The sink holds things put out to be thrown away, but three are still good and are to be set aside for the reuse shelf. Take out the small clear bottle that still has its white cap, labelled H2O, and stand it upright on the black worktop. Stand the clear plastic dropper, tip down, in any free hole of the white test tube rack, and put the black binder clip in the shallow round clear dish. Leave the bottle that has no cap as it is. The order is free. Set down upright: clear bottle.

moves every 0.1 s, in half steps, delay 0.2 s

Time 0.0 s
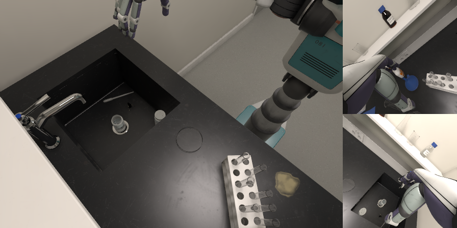C562 R488586355500600500429500429093t515490622i521603619m504605623r487605619l472601598e516589436 L570590248500600500571500571093t515510622i521397619m504395623r487394619l472398598e660582253

hold
R500506500e495516491 L500506500e488524496
R500522500e486548476 L500522500e472562490
R497538497e481574467 L498538499e460588489
R497542497e480580464 L497544497e458594492
R502534501e483570463 L500536500e458582495
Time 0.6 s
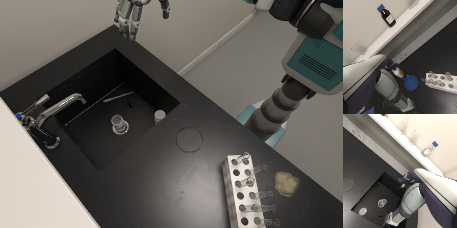C562 R488590355500600500429500429093t515490622i521603619m504605623r487605619l472601598e514594434 L570594248500600500571500571093t515510622i521397619m504395623r487394619l472398598e657588252

R505520504e487552469 L505520504e463562498
Re492528478 L505504504e470536502
R502500501
hold
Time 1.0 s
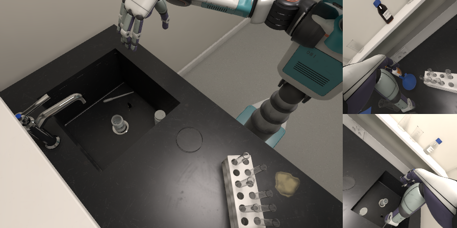C562 R488596355500600500429500429093t515490622i521603619m504605623r487605619l472601598e511609427 L570601248500600500571500571093t515510622i521397619m504395623r487394619l472398598e649606250

hold
hold
hold
Ri501500500r500496501
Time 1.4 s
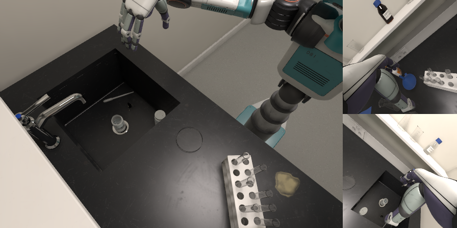C562 R488596355500600500429500429093t515490622i521603619m504605623r487605619l472601598e510610425 L571600248500600500571500571093t515510622i521397619m504395623r487394619l472398598e647608251

Rm501500500r500473503l501488505
Ri502500500m502500500r501445490l504462505
Rr503438468l508441489
Rr504454457l509446470
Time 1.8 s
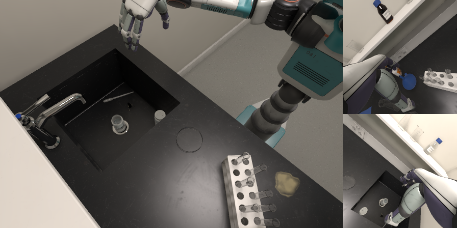C562 R488596355500600500429500429093t515490622i522603619m504605623r487590622l472595602e510610426 L570600248500600500571500571093t515510622i521397619m504395623r487394619l472398598e647608251

Rr503479471l507469472
Rl504489480
Rr500499497
R496506502500504500500t500503500i500498501m500497500r500499495l502498494
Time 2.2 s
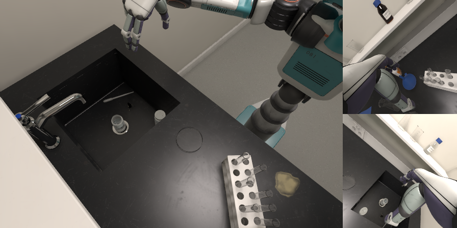C562 R488596355500600500429500429093t515490622i523603619m506605623r491532583l480535578e510610426 L570600248500600500571500571093t515510622i521397619m504395623r487394619l472398598e647608251

R482526506500512497500t500506500i500495502m500494500e507498526
R467550512501520493500t500509500i500492503m500491500e514498547
R454568519500528490500t500511500i500490503m500489500e515506548
R447578519499532489500t500511500i500490502m500489500
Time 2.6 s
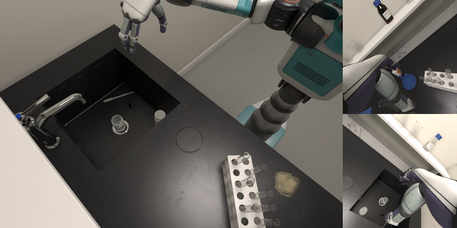C562 R486600356502600500425501434091t515494622i523600620m506601623r491531579l482532571e511610428 L571600248500600500571500571093t515510622i521397619m504395623r487394619l472398598e647608251

R442584518500534490500t500511500i500489501m500489500
R444584519500536490500t500510500i500489501m501489500
R445586520502536488500t500508500i500489500m501489500
R448586520503534487500t500506500i500494500m500489500
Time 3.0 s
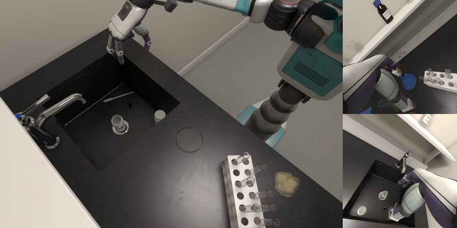C562 R474618360510599499411509454065t515507622i523587623m506587623r491531578l482532570e514613436 L570600248500600500571500571093t515510622i521397619m504395623r487394619l472398598e647608251

R449590518506534487500t500505500i500496500m500495500
R452590518507536485500t500506500i500496500m500496500
R457590519508536483500t500498500i500498500
R457592519508534483500t500508498i500492499m500492498r500499497l501500498
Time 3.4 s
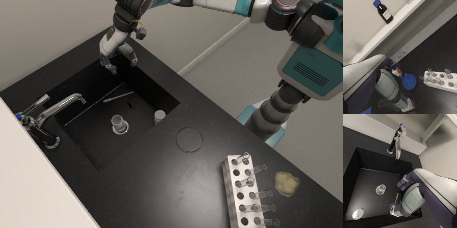C562 R463638364520598498404520480047t515515622i523578623m506577623r491531578l482532570e514618437 L570600248500600500571500571093t515510622i521397619m504395623r487394619l472398598e647608251

R458594520508534483500t500498500i500498500m500499500r500500499l500501501e493520474
R465596521513536484500t500502500m500501500e492520468
R477596522516540487500t500502500i500500501m500501500l500500501e492522465
R490598522520542488500t501515497i500493499m500494498r500499497l501499498
